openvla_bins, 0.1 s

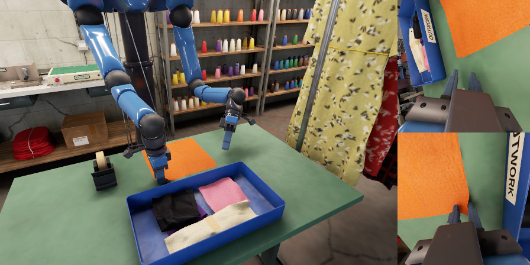R -142 163 794, 0 82 57, 42 52 -75, 22. L 112 59 912, -24 96 -15, 10 17 98, 28. Base. Camera 548, -1 -87 -49

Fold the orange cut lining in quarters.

129 130 125 123 129 127 59 125 125 127 141 123 128 75 128 128 128
